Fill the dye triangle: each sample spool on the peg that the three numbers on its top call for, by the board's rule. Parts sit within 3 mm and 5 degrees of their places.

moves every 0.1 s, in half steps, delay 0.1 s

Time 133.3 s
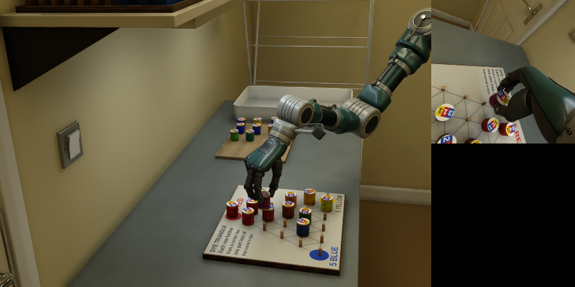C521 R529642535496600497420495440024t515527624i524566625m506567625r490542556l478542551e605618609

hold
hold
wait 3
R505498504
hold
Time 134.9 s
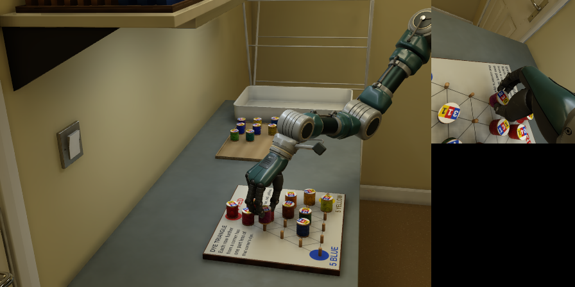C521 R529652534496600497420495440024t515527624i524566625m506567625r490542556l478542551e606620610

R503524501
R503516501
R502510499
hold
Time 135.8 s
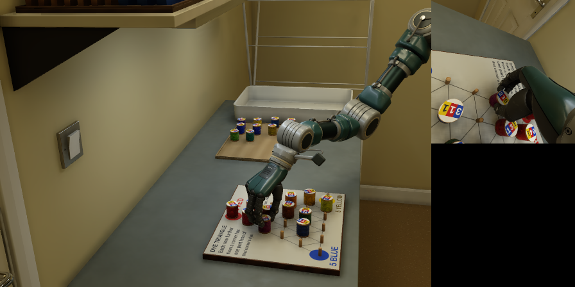C521 R529658534496600497420495440024t515527624i524566625m506567625r490542556l478542551e606621612

R503500501501502502500t501500500i500501500m500499500r500499500
Rt500499500m500501500
R504500500500502500500t500499500i500502500m500502500
R504488500t500498500i500502500m500502500
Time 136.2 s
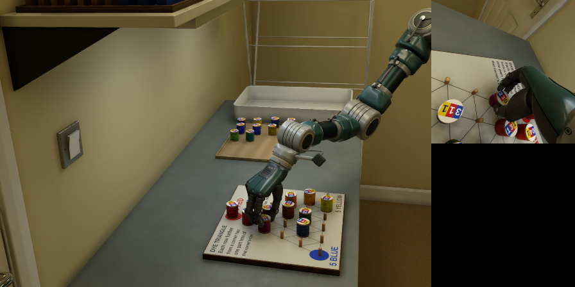C521 R529658534495600497419495441027t515525625i524567625m506568625r490542556l478542551e606621611

R504470500t500498500i500503500m500503500
R502452517500506500500t500495500i500505500m500504500r500500503l500498503
R502446548500518500500r500499504l500499503
R503458584501526502500r500499507l501498506
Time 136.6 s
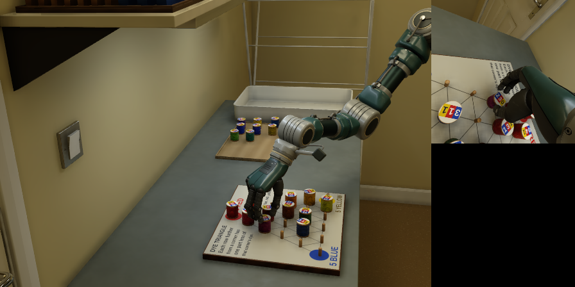C521 R529653535496600497418495442033t515523624i524571625m506572625r490542557l478542551e606620612

R506476607501530502500l501499503
R504492617500530500500r500500504
R505498619499528498500l500500502
R503500620502528499500r500500502
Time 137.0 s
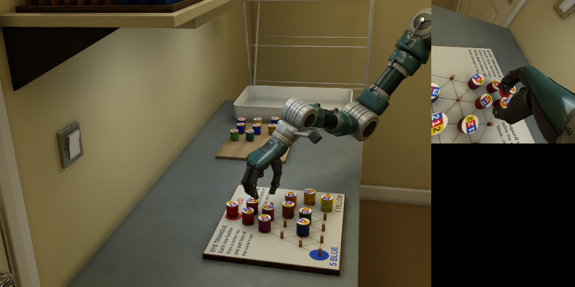C521 R529648552495600498410494457038t515520624i524573625m506574625r490541563l478540556e608626624

R503500620502530499500
R503500620502530499500l500500502
R505500619500528500500
R503498620501528502500l501500501
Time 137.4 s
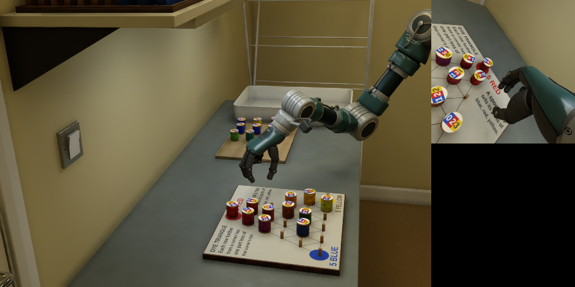C521 R529648579495600499403495478038t515520624i524573625m506574625r490541566l478540558e613631637

R503498620500530500500
R503498620502530499500l501499500
R504500617502528499500
R504500617502528499500
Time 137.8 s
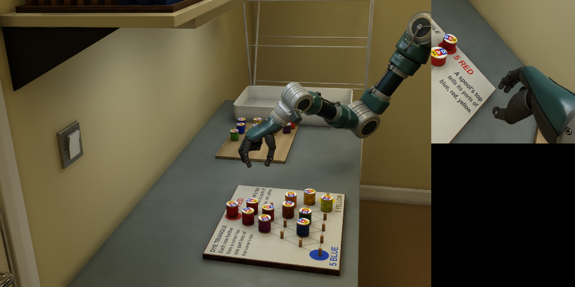C521 R529648600494600499400494496038t515520624i524573625m506574625r490541566l479540559e618634649

R503498620500530500500
R503498620500530500500
R503498620502530499500
R503498620502528499500
